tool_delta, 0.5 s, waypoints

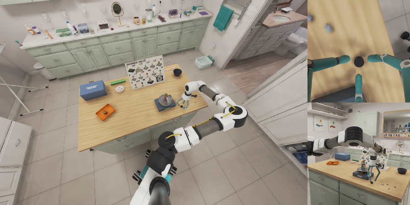R 293 926 535, -1 100 0, -52 0 -85, 43, tips 0 -28 199, 24 14 200, -24 14 199. Base. Head -59 58. Camera 1837, 0 85 52, 100 0 0

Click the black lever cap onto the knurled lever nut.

R499501516500500500485t500509500i491495500m507497500 B500500500
